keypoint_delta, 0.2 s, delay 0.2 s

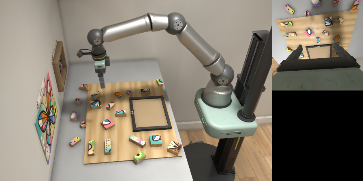R -156 801 1077, 7 100 1, -8 0 100, 110. Base. Camera 1066, 0 63 78, 100 -1 0

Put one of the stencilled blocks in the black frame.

R499499520469501496530501494 B500500500
